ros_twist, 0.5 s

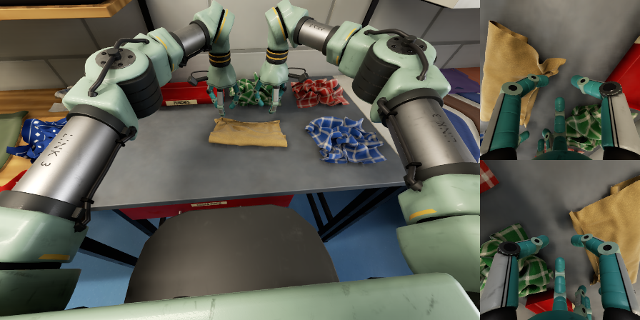R 640 -156 830, 0 0 -100, -53 85 0, 42, tips 0 -29 146, 25 14 146, -25 14 147. L 639 6 830, 0 0 -100, 63 78 1, 41, tips 0 29 147, 25 -14 147, -25 -15 147. Base. Head -5 51. Camera 103 -7 1207, 62 -5 -79, -8 -100 0

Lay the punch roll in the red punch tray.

right_twist: {linear: {x: -0.046, y: -0.022, z: 0.016}, angular: {x: 0.00, y: -0.01, z: 0.58}}
right_gripper: {position: 0.054}
right_thumb: {thumb_x: 0.000, thumb_y: -0.010, thumb_z: 0.000}
right_index: {index_x: 0.010, index_y: 0.006, index_z: 0.000}
right_middle: {middle_x: -0.010, middle_y: 0.006, middle_z: 0.000}
left_twist: {linear: {x: -0.037, y: 0.031, z: 0.017}, angular: {x: -0.01, y: 0.02, z: -0.65}}
left_gripper: {position: 0.054}
left_thumb: {thumb_x: 0.000, thumb_y: 0.012, thumb_z: 0.000}
left_index: {index_x: 0.010, index_y: -0.006, index_z: 0.000}
left_middle: {middle_x: -0.008, middle_y: -0.005, middle_z: 0.000}
cmd_vel: {linear: {x: 0.000, y: 0.000}, angular: {z: 0.000}}
head: {pan: 0.00, tilt: 0.00}
